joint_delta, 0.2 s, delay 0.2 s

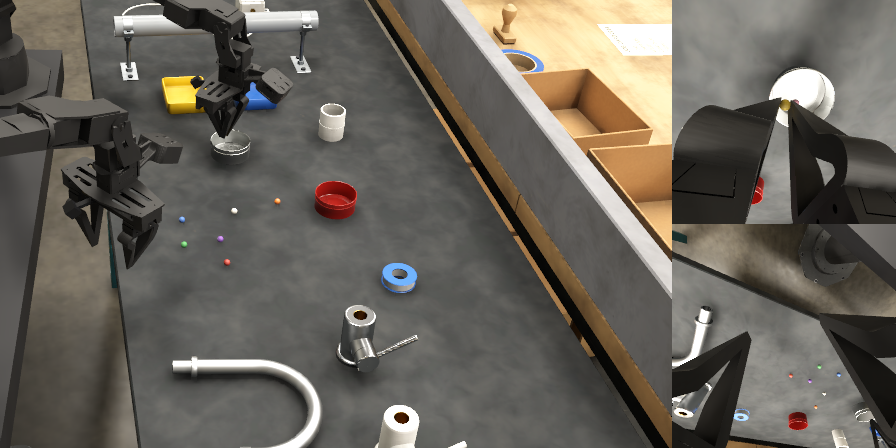R joints 44 0 104 0 75 -1, 314 -225 129, 0 0 -100, -70 71 0, 66. L joints 34 36 65 0 80 0, 488 178 59, -1 0 -100, 56 83 0, 8. Camera 384 -1267 977, 17 78 -61, 99 -14 9

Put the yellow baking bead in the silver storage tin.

R500500500500500500499 L477511546501439496496
